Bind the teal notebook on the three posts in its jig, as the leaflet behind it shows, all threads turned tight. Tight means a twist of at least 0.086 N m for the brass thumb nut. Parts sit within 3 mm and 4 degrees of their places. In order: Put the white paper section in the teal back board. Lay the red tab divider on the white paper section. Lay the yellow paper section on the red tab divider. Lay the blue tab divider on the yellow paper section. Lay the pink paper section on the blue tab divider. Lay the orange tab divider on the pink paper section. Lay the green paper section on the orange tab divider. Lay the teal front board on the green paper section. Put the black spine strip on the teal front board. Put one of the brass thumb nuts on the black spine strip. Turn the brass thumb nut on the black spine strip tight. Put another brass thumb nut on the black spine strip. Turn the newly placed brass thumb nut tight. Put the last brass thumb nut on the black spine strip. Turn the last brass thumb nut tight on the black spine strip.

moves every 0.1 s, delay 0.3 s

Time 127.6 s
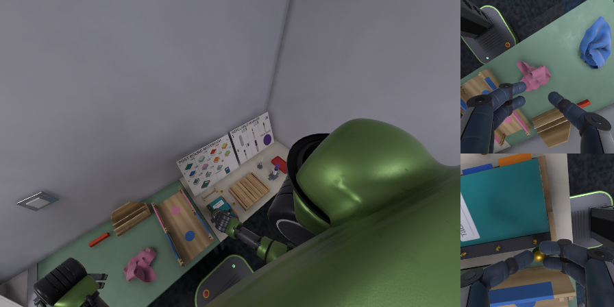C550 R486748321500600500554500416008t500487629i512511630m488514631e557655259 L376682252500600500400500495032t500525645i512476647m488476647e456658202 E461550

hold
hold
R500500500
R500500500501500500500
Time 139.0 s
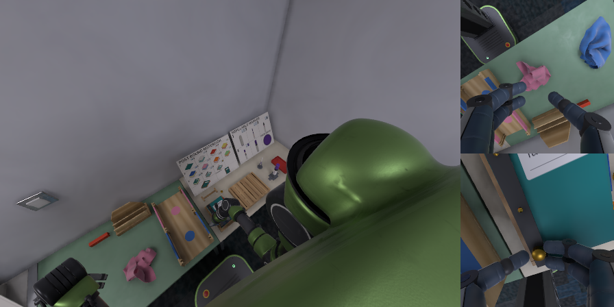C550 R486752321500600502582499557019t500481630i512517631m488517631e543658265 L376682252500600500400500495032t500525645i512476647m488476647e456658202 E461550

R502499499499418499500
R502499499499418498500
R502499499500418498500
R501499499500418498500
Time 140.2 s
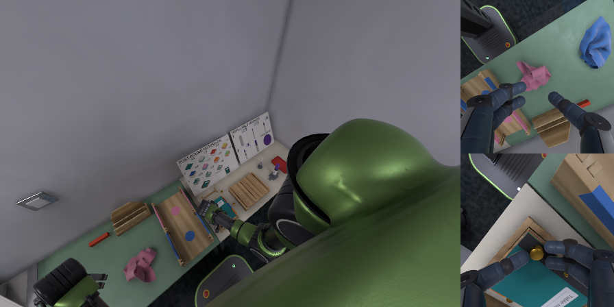C550 R487752321499600500401499486019t500481630i512517631m488517631e535659276 L377682251500600500400500495032t500525645i512476647m488476647e456658202 E461550

R501499500501418500500
R501499499501418501500
R501500499501422501500t500505500i500495500m500495500
R500500499502432501500
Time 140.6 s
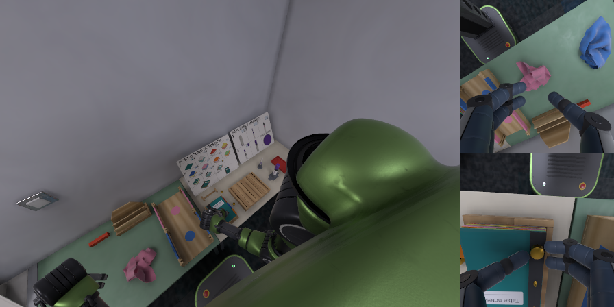C550 R487752322500600499449499414019t500481630i512517631m488517631e546658270 L377682252500600500400500495032t500525645i512476647m488476647e456658202 E461550

R500500500501441502500t500505500i500495500m500495500
R499500500501450502500t500501500i500495500m500495500
R500500500501464502500i500495500m500495500
Rt500501499i500499499m500500499
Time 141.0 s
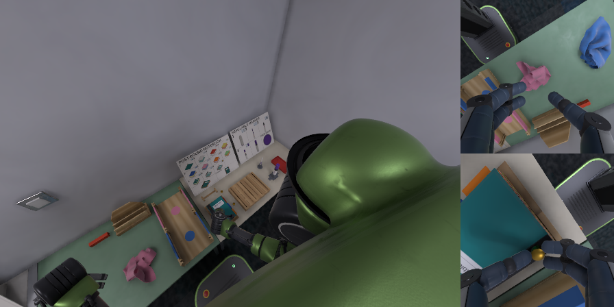C550 R486752322502600499525499403011t500485630i512513631m488513631e554656264 L376682252500600500400500495032t500525645i512476647m488476647e456658202 E461550

Rt500504498i500498499m500499499
Rt500506497i500497498m500498498
Rt500505498
Rm500497498
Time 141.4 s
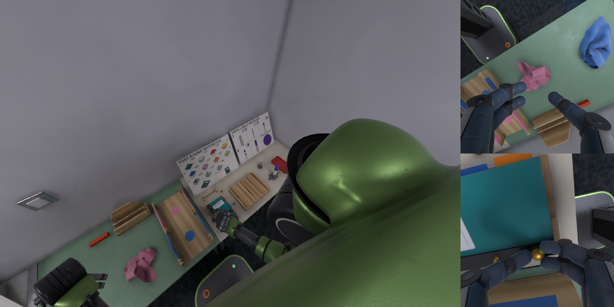C550 R487752322501600500554500416010t500485630i512512631m488512631e556655260 L376682252500600500400500495032t500525645i512476647m488476647e456658202 E461550

R500500500500506500500i500495497m500496498
R500500499499520500500
R500500500500534500500
R500499500500545500500t500504498
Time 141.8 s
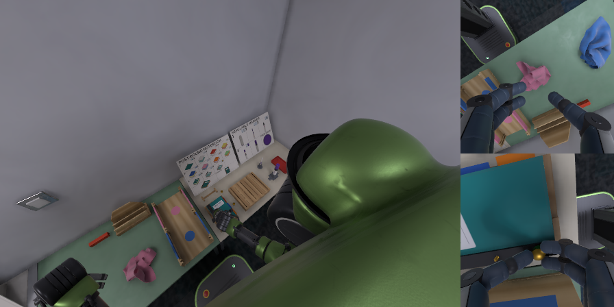C550 R487752322500600500553500415009t500486629i512513631m488512631e556655260 L376682252500600500400500495032t500525645i512476647m488476647e456658202 E461550

R501500500501558500500
R501500500501569500500t500505497i500495497m500495497
R501500500501577500500
R501499500501581500500
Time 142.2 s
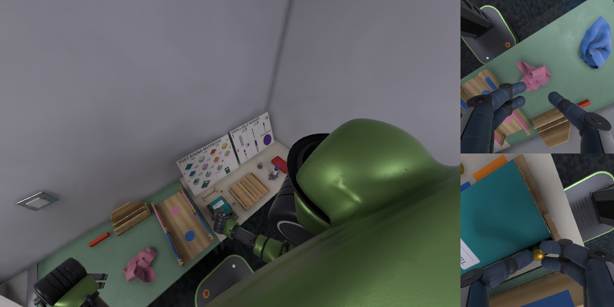C550 R487752321500600499514499401008t500486629i512512631m488512631e554656264 L376682252500600500400500495032t500525645i512476647m488476647e456658202 E461550

R501499500500582499500t500504498
R501499500500583499500
R501499500499583499500
R501499499499582499500
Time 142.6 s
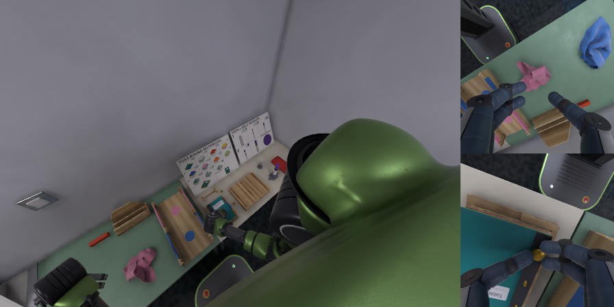C550 R487752322498600500436499424008t500487629i512512631m488512631e544658271 L376682252500600500400500495032t500525645i512476647m488476647e456658202 E461550

R501499499499582499500
R500499499499582499500
R500499499498583499500
R500499499498583500500
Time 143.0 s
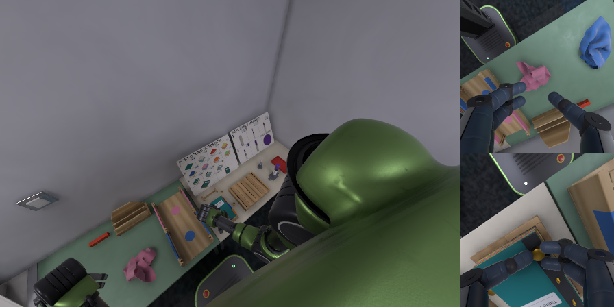C550 R487752321499600501400499502008t500486629i512512631m488511631e534659277 L377682252500600500400500495032t500525645i512476647m488476647e456658202 E461550

R500499500498583500500
R500499500498582500500
R500499500499582500500
R500499500499583501500
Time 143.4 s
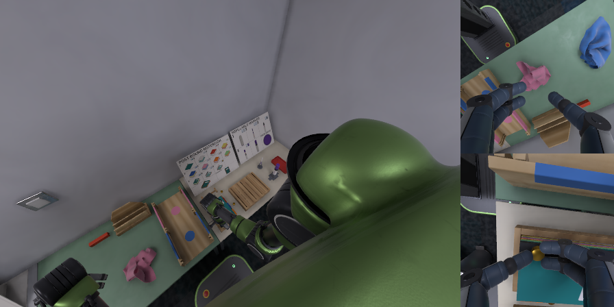C550 R487752321500600501439499579008t500486629i512512631m488511630e532658280 L377682252500600500400500495032t500525645i512476647m488476647e456658202 E461550

R499499500499583501500
R499499500499583502500
R499499500499583501500
R499498500500583501500
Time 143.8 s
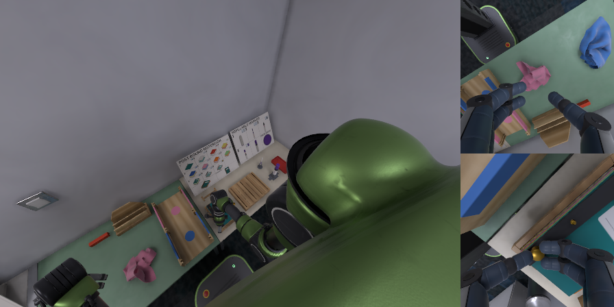C550 R487752321501600501523499597008t500486629i512511630m488511630e537659275 L377682252500600500400500495032t500525645i512476647m488476647e456658202 E461550

R500498500500582501500
R500498500500580501500
R500499500500571502500
R500499500501561502500
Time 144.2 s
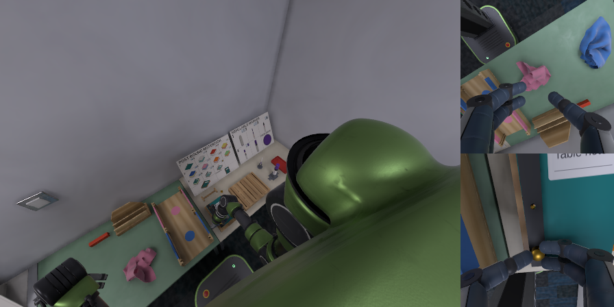C550 R486752321502600500590498543008t500486629i512512631m488511631e544658264 L376682252500600500400500495032t500525645i512476647m488476647e456658202 E461550

R500499500501553501500
R500499500501533501500t500502500i500497499m500498499
R500499500501505501500t500499500i500499500m500499500
R499499500500478501500t500498500i500501500m500502500
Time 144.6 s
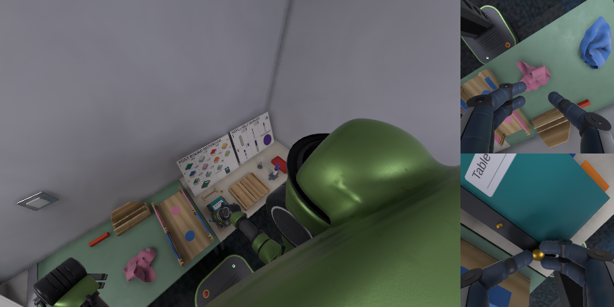C550 R487752322501600500596499472008t500486629i512512631m488511631e551656258 L376682252500600500400500495032t500525645i512476647m488476647e456658202 E461550

R499499499500460501500t500497500i500503500m500503500
R499499499500445501500t500496500i500505500m500505500
R500499499500433501500t500498500
R499499500500424501500i500503500m500503500
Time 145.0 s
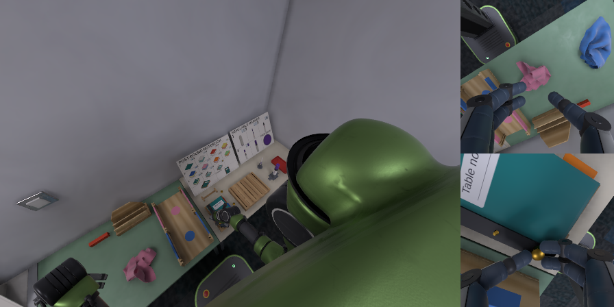C550 R486752322501600500598499478012t500484629i512513631m488513631e550656258 L376682252500600500400500495032t500525645i512476647m488476647e456658202 E461550

R500498499500420501500
R500498499499418500500
R501499498499418499500
R501499499499418499500
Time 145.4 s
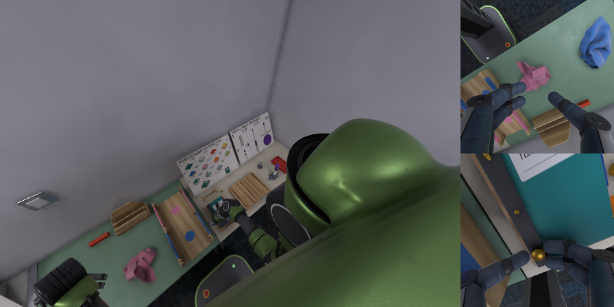C550 R486752322500600502586499551018t500482629i512517631m488517631e543658265 L376682252500600500400500495032t500525645i512476647m488476647e456658202 E461550

R502499498499418499500
R502499499499418498500
R502499498499418498500
R502499499499418498500
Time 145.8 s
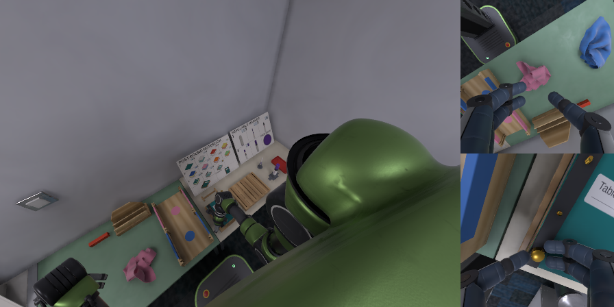C550 R486752321499600502514498599018t500482629i512517631m488517631e536659275 L377682252500600500400500495032t500525645i512476647m488476647e456658202 E461550

R502499499500418498500
R502499500500418498500
R501499499501418498500
R501499499501418499500
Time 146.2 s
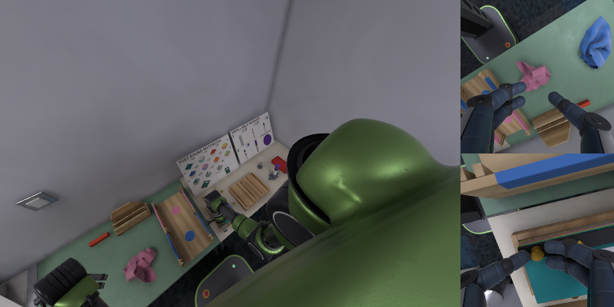C550 R487752321498600501432498573018t500482629i512517631m488517631e532658280 L377682251500600500400500495032t500525645i512476647m488476647e456658201 E461550

R501499499501418499500
R501499500500418499500
R501499500501418499500
R501499500501418499500
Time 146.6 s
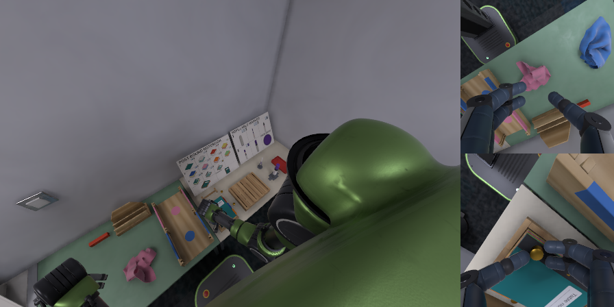C550 R487752321499600500400499493018t500482629i512517631m488517631e535659276 L377682251500600500400500495032t500525645i512476647m488476647e456658202 E461550

R501499500501418500500
R501499500501418500500
R501499499501420501500t500504500i500495500m500495500
R500499499501428501500t500505500
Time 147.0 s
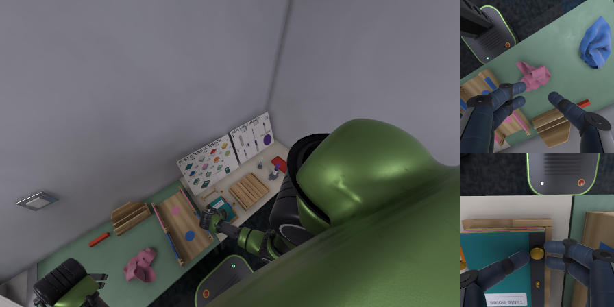C550 R487752322500600499443499418018t500482629i512517631m488517631e545658271 L377682252500600500400500495032t500525645i512476647m488476647e456658202 E461550

R500500499501438502500t500505500i500494500m500495500
R500500500501447502500t500499500i500494500m500494500
R500500500501460502500t500499500i500494500m500495500
R499500500501476502500i500500499m500494499
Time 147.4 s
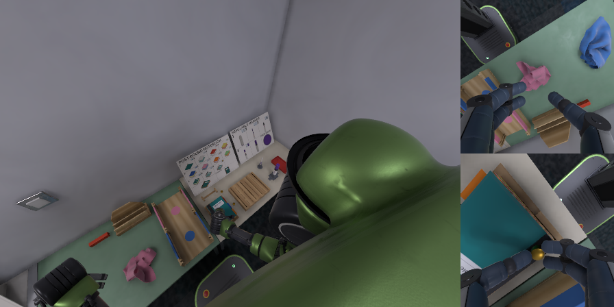C550 R486752322502600499521499402010t500485630i512513631m488513631e554656264 L376682252500600500400500495032t500525645i512476647m488476647e456658202 E461550

R499500501501489502500t500503499i500498498m500499499
Rt500506497i500497497m500498497
Rt500507497i500495497m500496497
Ri500494497
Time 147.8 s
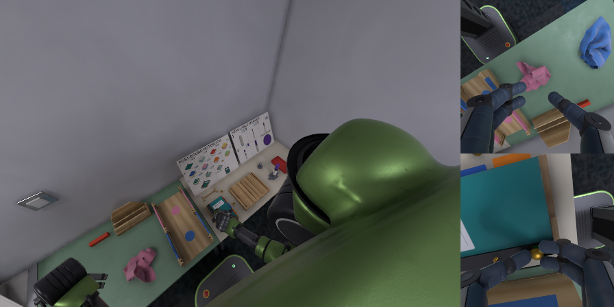C550 R487752322501600500554500416009t500484630i512511631m488510632e556655261 L376682252500600500400500495032t500525645i512476647m488476647e456658202 E461550

Rt500504498m500495497
R500500500499504500500
R500500500499517500500
R500500500499531500500
R500500500500542501500
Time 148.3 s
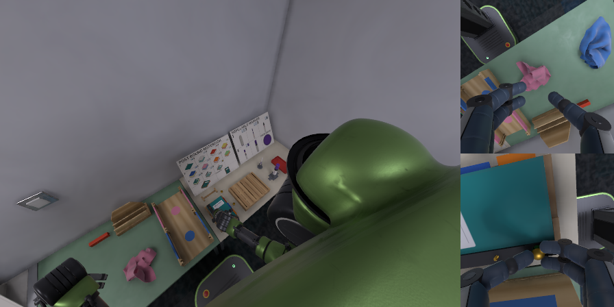C550 R487752322500600501555500416007t500487629i512512631m488511631e556655260 L376682252500600500400500495032t500525645i512476647m488476647e456658202 E461550

R500500500500554501500
R501500500501566500500
R501500500501575500500
R501500500501580500500
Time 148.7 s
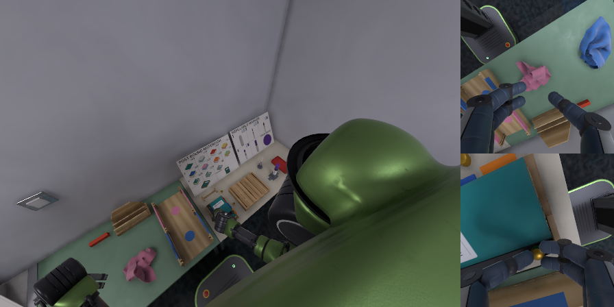C550 R487752321500600499527499404007t500487628i512511631m488511631e555656264 L376682252500600500400500495032t500525645i512476647m488476647e456658202 E461550

R501500500500582500500
R501500500500583499500
R501500500499583499500
R501500499499583499500
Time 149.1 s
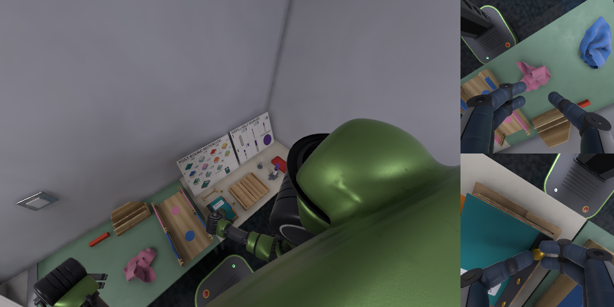C550 R487752322499600500450500413007t500487628i512511631m488511631e545658270 L376682252500600500400500495032t500525645i512476647m488476647e456658202 E461550

R501500499499583499500
R501500499498583499500
R501500499498583500500
R500500499498582500500t500503499m500495496
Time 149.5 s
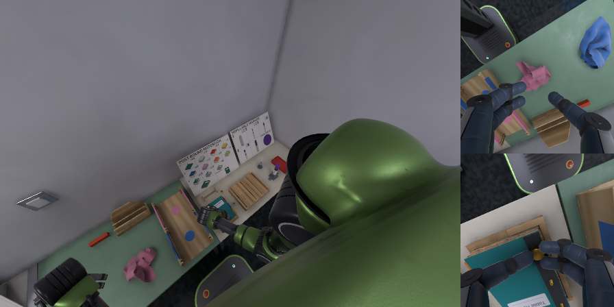C550 R487752322499600501401499484007t500487628i512511631m488511631e535659277 L377682252500600500400500495032t500525645i512476647m488476647e456658202 E461550

R500500499499582500500
R500500499498583500500
R500499499499583501500
R500499499499583501500
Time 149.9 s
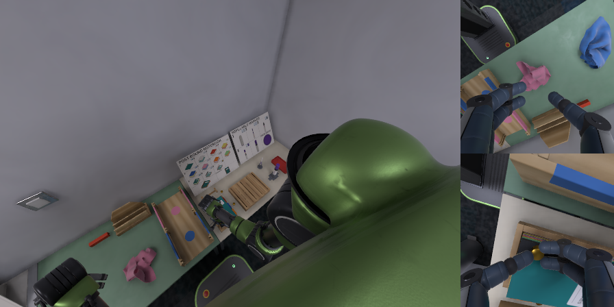C550 R487752321500600501426499567007t500487628i512511631m488511631e532658280 L377682252500600500400500495032t500525645i512476647m488476647e456658202 E461550

R499499499499583501500
R499499499499583501500
R499499499499582501500
R499499500500582501500
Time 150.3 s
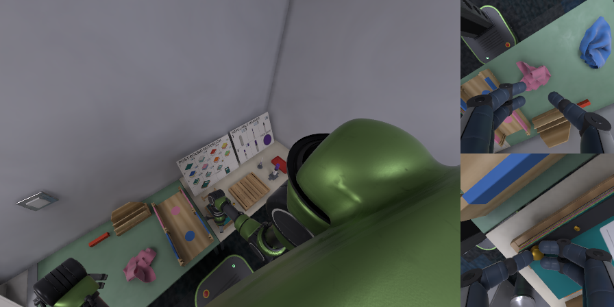C550 R487752321501600501506499600007t500486628i512511631m488511631e536659276 L377682252500600500400500495032t500525645i512476647m488476647e456658202 E461550

R499499500500582501500
R500499500500582501500
R499499500500574502500
R500499500501564502500
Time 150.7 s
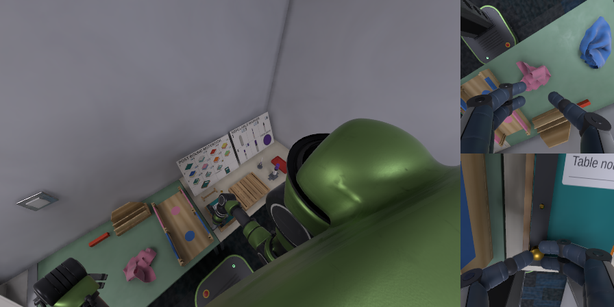C550 R486752321501600500581499558007t500486628i512511631m488511631e543658265 L376682252500600500400500495032t500525645i512476647m488476647e456658202 E461550

R500499500501554501500
R500499501501541501500t500502500i500496498m500496498
R499499500500513501500t500501500i500499500m500499500
R499499500500486501500t500499500i500501500m500501500
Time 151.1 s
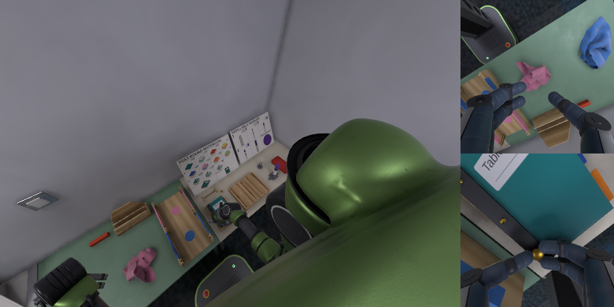C550 R487752321501600500598499483007t500487628i512511631m488511631e551656258 L376682252500600500400500495032t500525645i512476647m488476647e456658202 E461550

R499500500500465501500t500497500i500503500m500503500
R500500500501449500500t500496499i500504499m500504499
R500500499501436501500t500496500m500504500
R499499499500426501500t500498501i500505500m500504500
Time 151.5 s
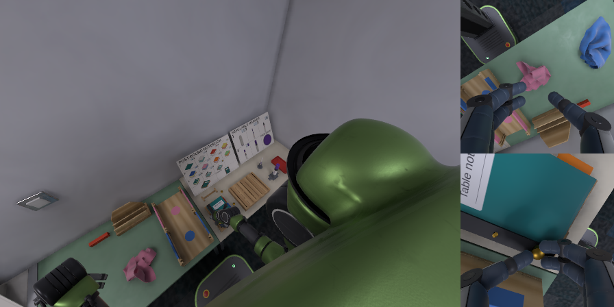C550 R486752322501600500595499469009t500486629i512512632m488512631e551656257 L376682252500600500400500495032t500525645i512476647m488476647e456658202 E461550

R499498499499420501500i500503500
R500498499499418500500
R501498499499418500500
R502499498499418499500
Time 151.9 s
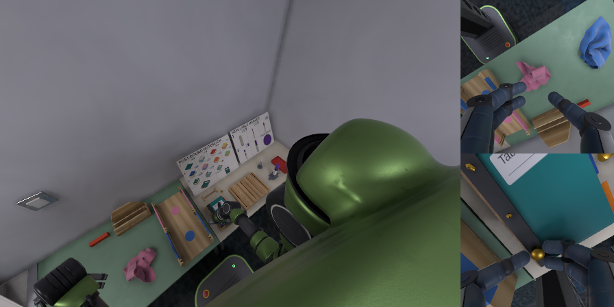C550 R486752321501600501594499535017t500482629i512517631m488516631e544658264 L376682252500600500400500495032t500525645i512476647m488476647e456658202 E461550

R502499498499418499500
R502499498499418498500
R502499498499418498500
R501499499499418498500
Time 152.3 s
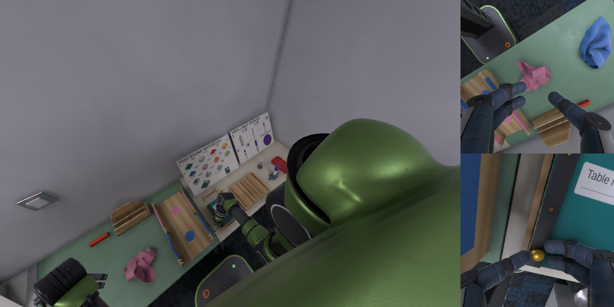C550 R486752321499600502531498595018t500482629i512518631m488517631e537659274 L376682252500600500400500495032t500525645i512476647m488476647e456658202 E461550

R502499499500418498500
R501499499500418498500
R502499499500418498500
R501499499500418498500
